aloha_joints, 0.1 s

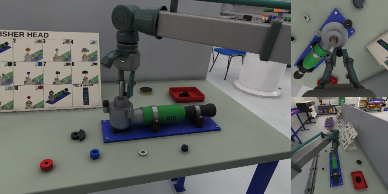R joints 41 92 228 228 0 -92 -88, 740 -603 123, 0 0 -100, 73 -68 0, 18. Torso joints 687. Base. Camera 846 -4 403, -25 -86 -44, -97 25 7
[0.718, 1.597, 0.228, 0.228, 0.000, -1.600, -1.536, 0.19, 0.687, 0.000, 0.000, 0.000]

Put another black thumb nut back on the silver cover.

[0.719, 1.592, 0.228, 0.228, 0.000, -1.595, -1.537, 0.15, 0.687, 0.000, 0.000, 0.000]
